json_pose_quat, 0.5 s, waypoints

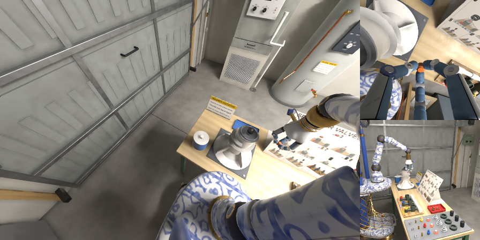R 441 -72 970, 1 -1 -100, -5 -100 1, 12, tips 0 -13 146, 13 7 146, -12 7 146. Base. Camera 0 190 1483, 48 31 -82, 54 -84 0
{"arm": {"position": [0.441, -0.072, 0.970], "rotation": [0.005, 1.000, -0.025, 0.003], "gripper": 0.012, "thumb": [0.000, -0.013, 0.146], "index": [0.013, 0.007, 0.146], "middle": [-0.012, 0.007, 0.146]}, "base": [0.000, 0.000, 0.000]}

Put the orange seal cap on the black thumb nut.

{"arm": {"position": [0.427, 0.018, 1.044], "rotation": [0.003, 0.999, 0.035, -0.001], "gripper": 0.000, "thumb": [0.000, -0.008, 0.143], "index": [0.006, 0.004, 0.142], "middle": [-0.006, 0.004, 0.143]}}
